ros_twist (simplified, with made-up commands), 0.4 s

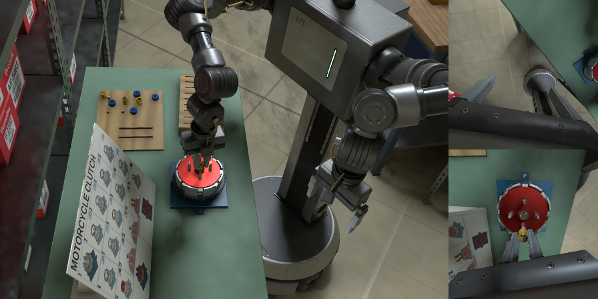R 528 22 143, 0 1 -100, -94 34 0, 18. L 448 390 293, 0 0 -100, 0 -100 0, 110. Camera 1080 665 1151, -47 -48 -74, -78 62 9

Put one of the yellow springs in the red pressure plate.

right_twist: {linear: {x: 0.000, y: 0.002, z: -0.073}, angular: {x: -0.02, y: 0.00, z: 0.00}}
right_gripper: {position: 0.009}
left_twist: {linear: {x: 0.000, y: 0.000, z: 0.000}, angular: {x: 0.00, y: 0.00, z: 0.00}}
left_gripper: {position: 0.110}
